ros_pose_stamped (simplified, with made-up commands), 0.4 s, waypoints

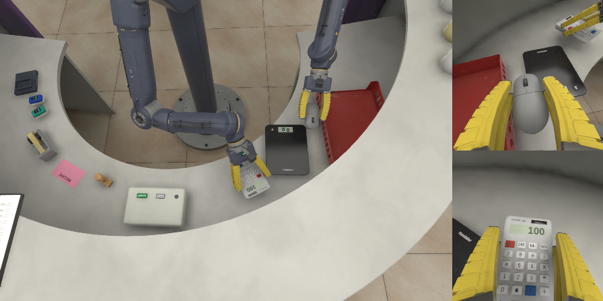R 611 -460 827, 64 -39 -66, -52 -85 0, 95. L 679 -131 865, 34 -73 -60, -91 -42 0, 56. Camera 716 -713 1840, -23 28 -93, 84 54 -5
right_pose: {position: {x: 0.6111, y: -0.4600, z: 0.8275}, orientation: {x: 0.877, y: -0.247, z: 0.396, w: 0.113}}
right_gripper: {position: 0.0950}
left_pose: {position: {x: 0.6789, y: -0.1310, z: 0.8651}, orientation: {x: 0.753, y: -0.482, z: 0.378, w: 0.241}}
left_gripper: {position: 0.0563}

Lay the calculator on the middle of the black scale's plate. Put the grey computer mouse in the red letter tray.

right_pose: {position: {x: 0.6657, y: -0.3136, z: 0.8245}, orientation: {x: 0.901, y: -0.140, z: 0.407, w: 0.062}}
right_gripper: {position: 0.0825}
left_pose: {position: {x: 0.6908, y: -0.0070, z: 0.8769}, orientation: {x: 0.735, y: -0.508, z: 0.368, w: 0.256}}
left_gripper: {position: 0.0449}
